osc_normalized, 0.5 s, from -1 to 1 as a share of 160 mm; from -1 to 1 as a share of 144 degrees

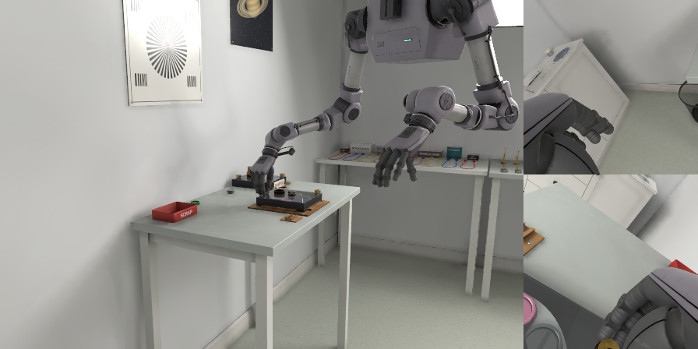R 371 -356 58, -2 0 -100, 87 48 -1, 16, tips 14 31 124, 22 62 125, 5 63 125, -12 42 56, -28 39 51. L 309 280 215, 0 0 -100, -100 0 0, 96, tips 15 12 123, 26 -105 124, 5 -107 125, -16 -106 122, -40 -102 103. Base. Camera 1091 1107 434, -43 -88 -19, -90 44 0

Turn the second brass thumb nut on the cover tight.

[0.009, -0.005, 0.000, 0.000, -0.002, -0.380, 0.97, 0.000, 0.000, 0.000, 0.000, 0.000, 0.000, 0.000, 0.000, 0.000, 0.000, 0.000, 0.000, 0.000, 0.000, 0.000, 0.000, 0.000, 0.000, 0.000, 0.000, 0.000, -1.00, 0.000, 0.000, 0.000, 0.000, 0.000, 0.000, 0.000, 0.000, 0.000, 0.000, 0.000, 0.000, 0.000, 0.000, 0.000, 0.000, 0.000, 0.000]
